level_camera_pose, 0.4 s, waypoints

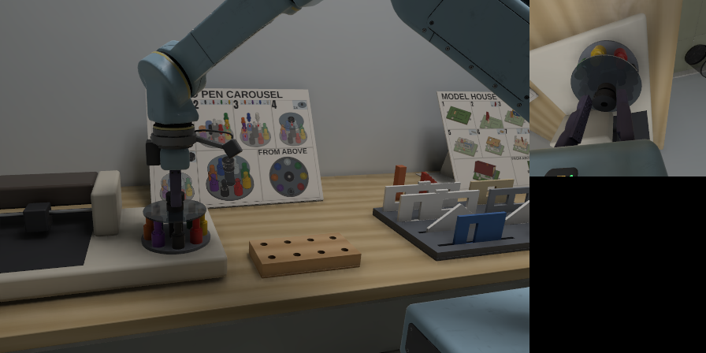R -136 232 636, 0 100 -1, 23 -1 -97, 38. Camera 358, 1 29 96, 100 -4 0
R466558409500600499523499403038

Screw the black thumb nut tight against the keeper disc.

R469558411500600499588500453038
